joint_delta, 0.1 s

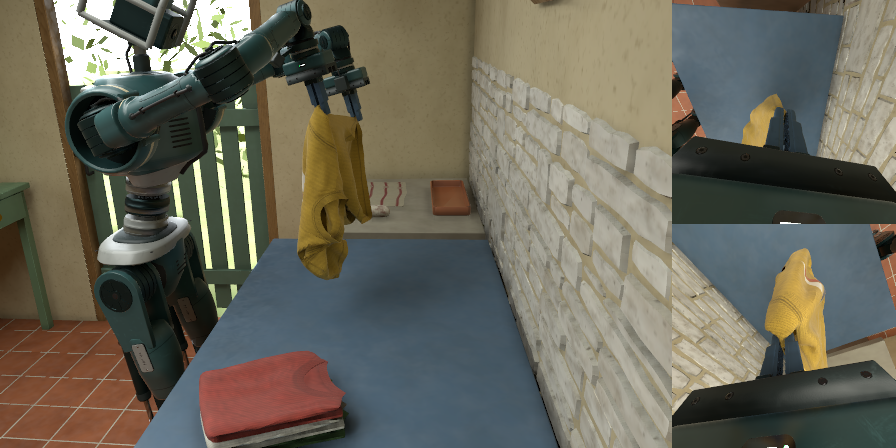R joints 110 16 -77 90 -85 104 -172, 458 -22 1280, 26 0 -97, -89 39 -23, 5. L joints 116 49 -97 98 98 -90 -53, 504 232 1226, 26 -2 -97, 94 -22 26, 4. Torso joints 499. Base. Camera 688 -1304 1449, -15 93 -32, 99 15 -4

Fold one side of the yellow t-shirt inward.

R515510459494479444536498 L489491494478471525496502
